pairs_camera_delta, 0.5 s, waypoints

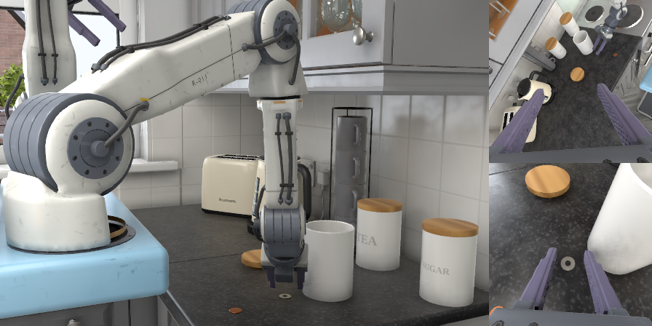R 82 234 1021, 9 57 81, 99 2 -12, 41. L -292 -278 1111, 73 68 5, -43 51 -75, 80. Camera 1310, 1 -99 -14

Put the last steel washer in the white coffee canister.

R: position x=-2 y=+16 z=+0 rotation rx=-0.5 ry=+0.0 rz=+0.0 grip=-9 | L: position x=+0 y=+0 z=+0
